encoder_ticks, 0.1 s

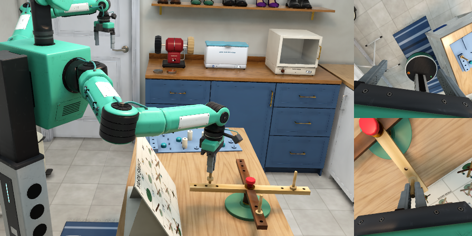R joints 93 124 -102 112 -94 83 -115, 206 -677 166, 0 0 -100, -98 -22 0, 9. L joints 121 43 -103 95 -67 97 -129, 568 251 431, 0 0 -100, 0 -100 0, 110. Torso joints 728. Base. Camera -814 -1265 818, 75 55 -37, 60 -80 4
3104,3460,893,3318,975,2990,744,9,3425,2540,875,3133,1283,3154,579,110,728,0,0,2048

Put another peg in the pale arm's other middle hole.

3103,3464,890,3327,972,2986,750,0,3426,2540,875,3133,1283,3155,579,110,728,0,0,2048
